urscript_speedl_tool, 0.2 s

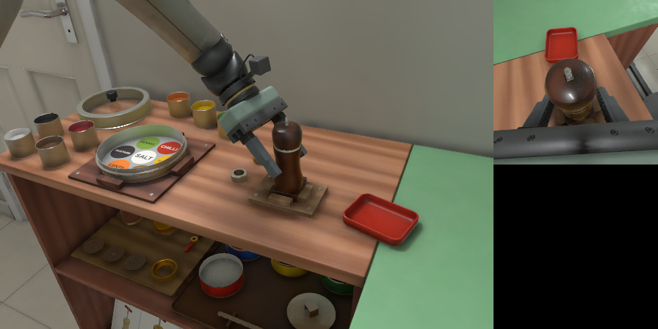R 40 384 593, 53 71 -46, -66 0 -75, 63. Camera 462, -4 55 84, 100 7 0

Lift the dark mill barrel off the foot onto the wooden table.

speedl(in_tool([-0.002, 0.000, -0.001, -0.01, 0.01, 0.00]), a=5)
rq_move(180)
